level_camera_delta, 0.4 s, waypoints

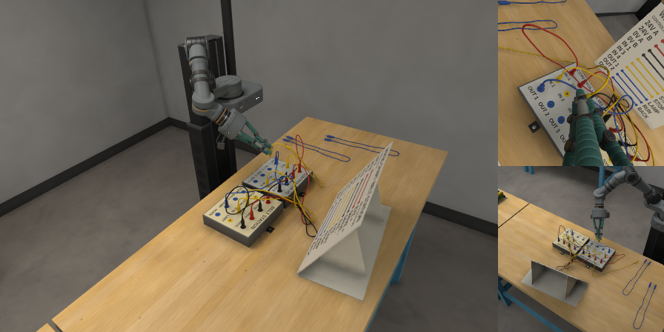R 35 673 1097, 75 66 -6, 61 -72 -32, 13. Base. Camera 832, -3 56 83, 100 5 0

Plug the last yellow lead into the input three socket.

R500550475474499482487 B500499500
